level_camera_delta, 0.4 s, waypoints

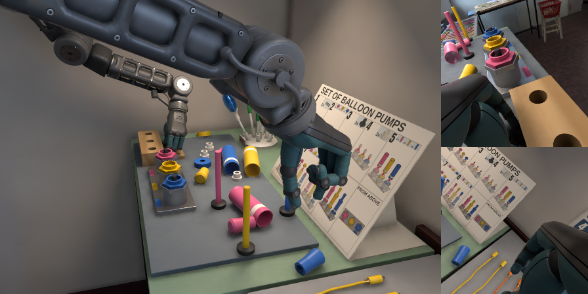R 119 271 473, -1 100 1, 85 0 52, 14, tips 15 26 124, 15 68 125, 7 43 74, -10 40 66. L -182 497 1150, -30 95 -10, -28 1 96, 17, tips 15 -24 125, 15 -69 126, 6 -44 74, -10 -40 66. Base. Camera 1285, 0 38 92, 100 1 0

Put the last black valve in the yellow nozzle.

R500499500500500500501t500500500i500500500r500500499 L499500500500500500485t501489500i501511500m500500500r500500500 B500500500
